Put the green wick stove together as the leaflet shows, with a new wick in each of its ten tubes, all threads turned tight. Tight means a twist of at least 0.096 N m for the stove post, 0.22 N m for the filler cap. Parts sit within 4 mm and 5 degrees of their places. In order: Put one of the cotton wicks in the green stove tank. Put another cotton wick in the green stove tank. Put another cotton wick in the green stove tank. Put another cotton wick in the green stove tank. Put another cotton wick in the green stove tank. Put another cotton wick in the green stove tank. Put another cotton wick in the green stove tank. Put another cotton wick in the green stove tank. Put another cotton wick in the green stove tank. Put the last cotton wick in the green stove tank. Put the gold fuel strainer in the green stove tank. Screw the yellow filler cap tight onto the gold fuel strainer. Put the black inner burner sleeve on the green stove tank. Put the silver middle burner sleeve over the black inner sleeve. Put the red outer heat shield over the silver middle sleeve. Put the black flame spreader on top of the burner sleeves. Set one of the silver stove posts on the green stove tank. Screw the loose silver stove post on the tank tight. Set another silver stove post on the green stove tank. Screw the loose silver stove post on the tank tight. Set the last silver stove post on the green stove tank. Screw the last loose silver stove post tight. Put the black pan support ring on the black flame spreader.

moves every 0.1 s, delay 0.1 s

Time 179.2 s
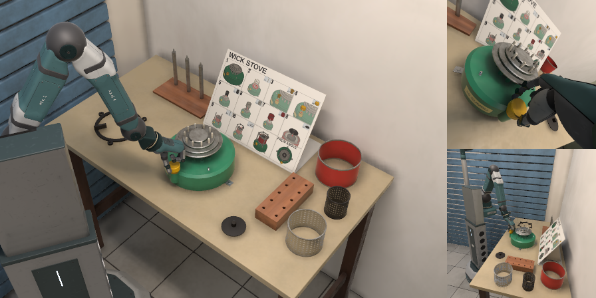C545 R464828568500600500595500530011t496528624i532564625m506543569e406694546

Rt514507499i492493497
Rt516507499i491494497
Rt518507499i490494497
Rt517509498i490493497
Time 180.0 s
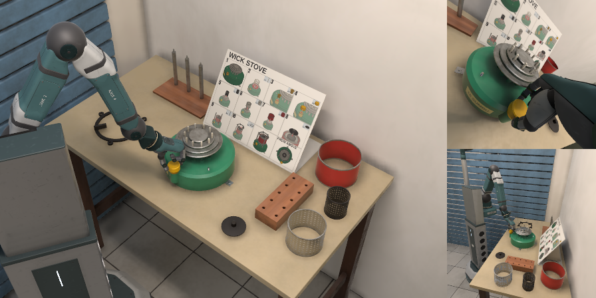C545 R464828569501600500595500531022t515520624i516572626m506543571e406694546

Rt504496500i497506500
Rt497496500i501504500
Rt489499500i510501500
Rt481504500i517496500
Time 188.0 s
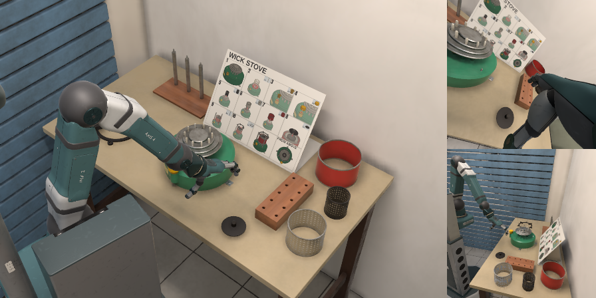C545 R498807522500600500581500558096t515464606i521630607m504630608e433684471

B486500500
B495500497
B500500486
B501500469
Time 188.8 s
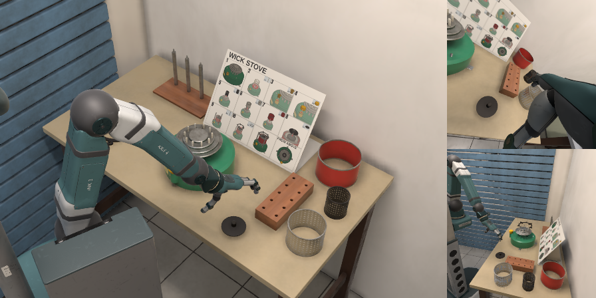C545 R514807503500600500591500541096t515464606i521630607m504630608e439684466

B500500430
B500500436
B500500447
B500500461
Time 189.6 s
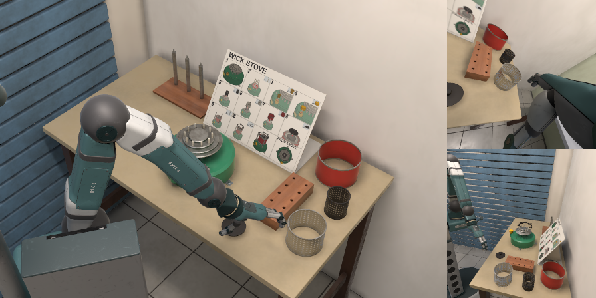C545 R524807484500600500597500522096t515464606i521630607m504630608e444684462

hold
hold
R506502505500499500500t500507508i500488510m500488510
R514503511500498500500t500512510
R525506519500497500500i500487510m500488510
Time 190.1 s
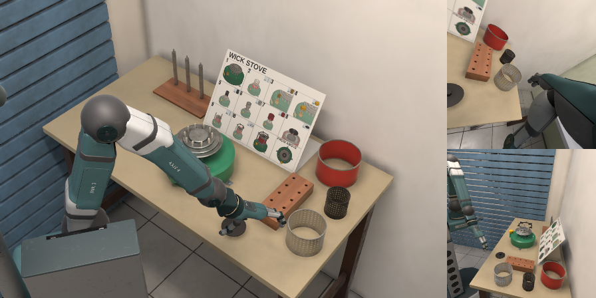C545 R525807486500600500597500523096t515467610i521625612m504625613e447685463

R532508525500496500500t500509505i500487508m500488508
R538510530500496500500t500506503i500487507m500488507
R540510532500496500500t500504502i500488506m500487505
R541510533500496499500t500503502i500489504m500487503
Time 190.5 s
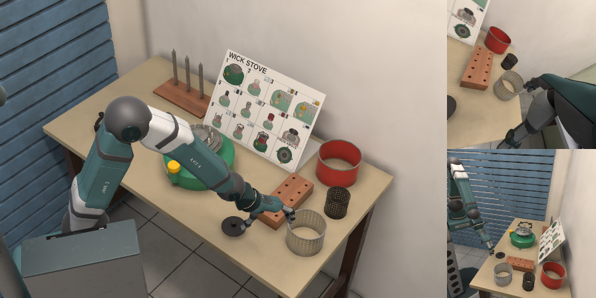C545 R539811496499600500596501529096t515478617i521609622m504610623e460692469

R542510533501496499500t500504503m500496501
R542510533501497499500t500507504i500498501m500495500
R541510533501497499500t500508504i500498500
R541510533500497499500t500506502i500498500m500499500
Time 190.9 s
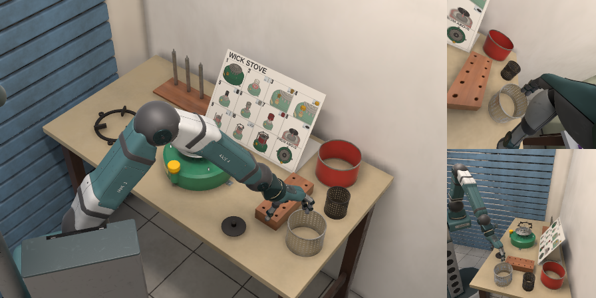C545 R556815509499600500594501533096t515484621i521601625m504601625e473702476

R542510533500497499500t500504501i500495501m500498501
R542510533500497499500t500503501i501500500m500499500
R541510533t500502501i500501500m500499500
R541510533501498499500t500505502
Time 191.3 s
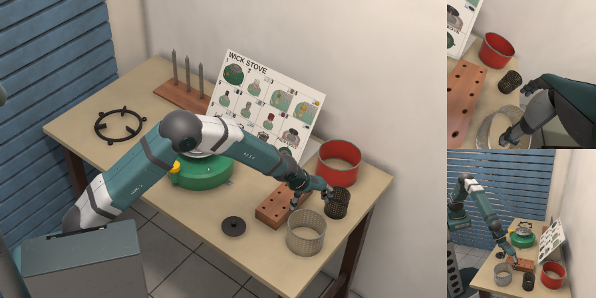C545 R574819522499600499593501538093t515490623i521598626m504599625e485716483

R541510533501498499500t500504501
R539510531500498499500
R535509527500498499500
R527506520
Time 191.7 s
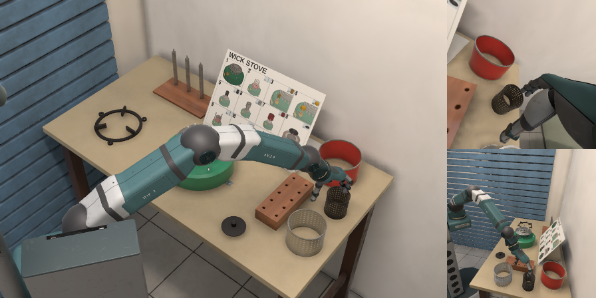C545 R592824536499600499591501541090t515494625i521599625m504599625e494735489

R517503514
R508501507501500498500
hold
hold
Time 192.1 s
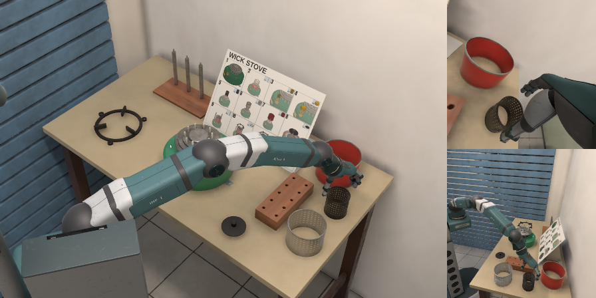C545 R596825540500600500591500541090t515494624i521599625m504599625e496742491

R500500500500500500500
hold
hold
hold
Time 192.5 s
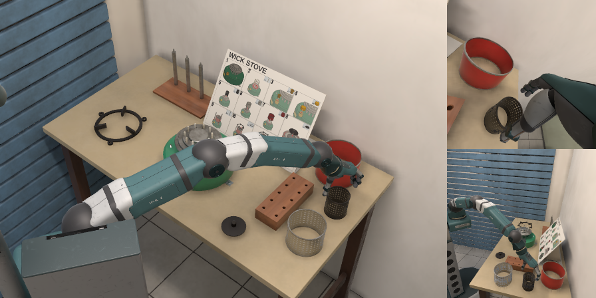C545 R596825540500600500591500541090t515494624i521599625m504599625e496743491

R500507500
R500514500
R500519500
R500518500
R500516500
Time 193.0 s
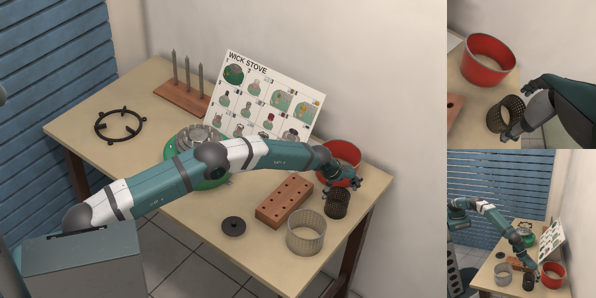C545 R596831540500600500591500541090t515494624i521599625m504599625e497747491

R500512500
R500507500
hold
hold
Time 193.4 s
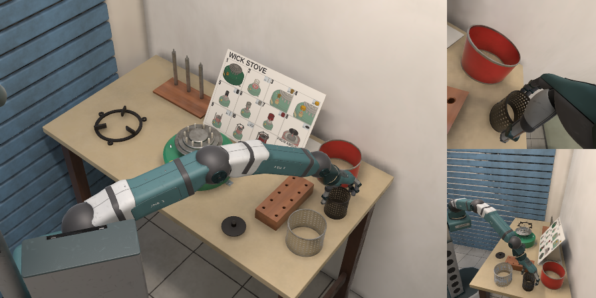C545 R596835540500600500591500541090t515494624i521599625m504599625e497749491

Rt500505500i500495500m500495500
hold
Ri500495500m500495500
Rt500504500i500495500m500495500
Rt500504500i500495500m500495500
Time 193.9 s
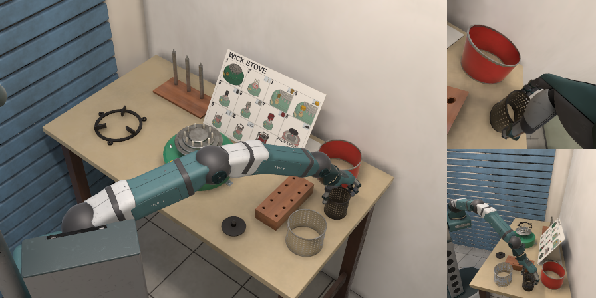C545 R596835540500600500591500541077t515500625i521592625m505592625e497749491

Rt500504500i500495500m500495500
Rt500504500i500495500m500495500
Rt500501500i501500500m500495500
Rt500502500i500499500m499500500
Rt500507500i500497500m499500500
Rt500511501i500494501m500498500
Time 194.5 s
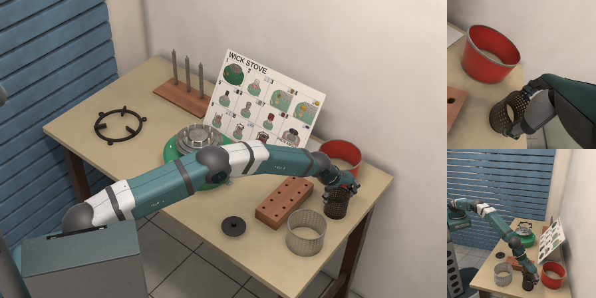C545 R596835540500600500591500541070t516504625i521589626m504589625e497749491

Rt500511501i500493501
Rt500511500i500492500m501495499
R500498500
R500494500m500495500
R498483501
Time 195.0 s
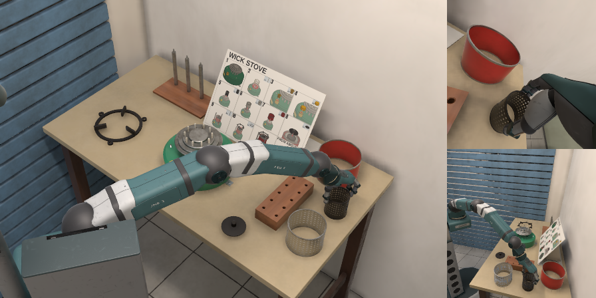C545 R597834540500600500591500541069t515503624i521587625m504588625e497748491

R494474502500499500500
R483466508500498500500
R471464513500496500500
R461466518500495500500
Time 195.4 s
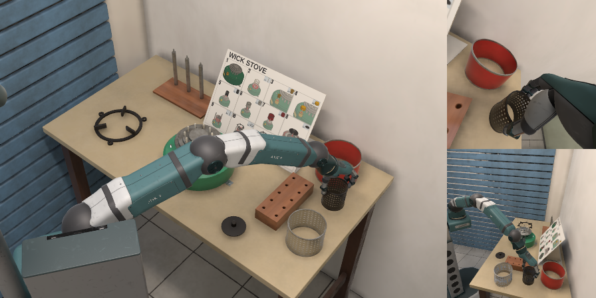C545 R590822543501600500590499544069t515503624i521587625m504588626e492735492

R456472520500494501500
R453477522500494501500
R451480523500493501500
R450482523499492501500
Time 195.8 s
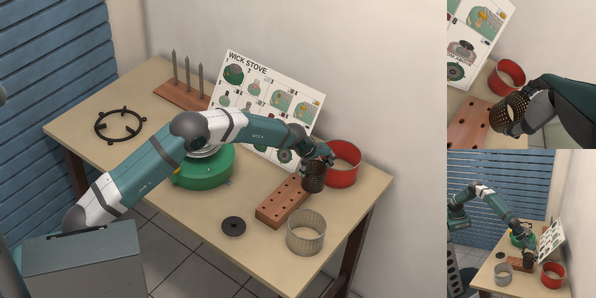C545 R572812551501600500586499551069t515503624i521587625m504588626e481718493

R449484523499492501500
R449485524500492501500
R449484524500492501500
R449484524500492501500
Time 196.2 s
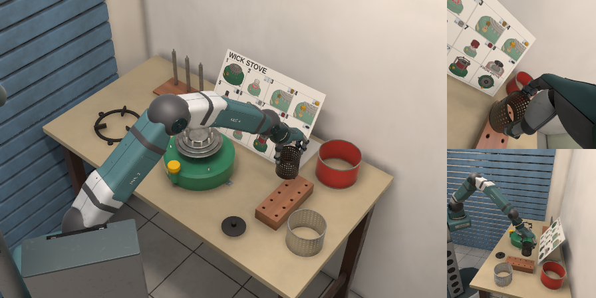C545 R549804562501600500578500562069t515503624i521587625m504588626e470707494

R449484525500491501500
R449484525500491500500
R449484525500491500500
R449484524500491501500
